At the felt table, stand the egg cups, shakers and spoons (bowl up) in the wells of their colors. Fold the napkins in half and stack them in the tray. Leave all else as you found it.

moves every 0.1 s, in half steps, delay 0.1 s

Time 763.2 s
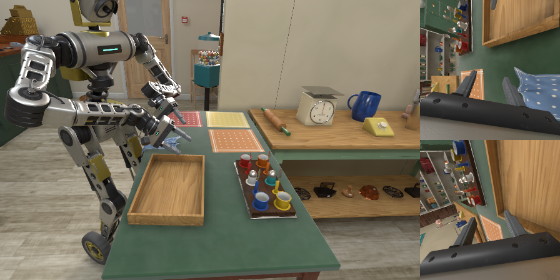C527 R478604442582558507443582495061e385551390 L469606487567564462437576516058e447589576

L523496497487478490500
L520496498489482491500
L514498497490486493500
L510498498493490495500
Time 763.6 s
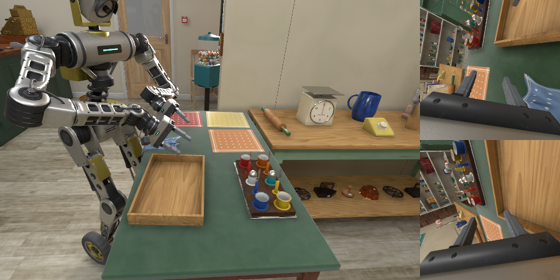C527 R478604442582558506443582496061e385551390 L474605486577555467441581499058e444591573

L504498500497494497500
L502500501
hold
hold
hold
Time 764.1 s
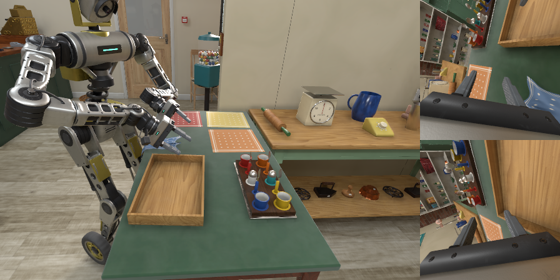C527 R478604442582558507443582495061e385551390 L475605486579553469443582495058e443592572

B494500500
B483500500
B469500500
B458500500
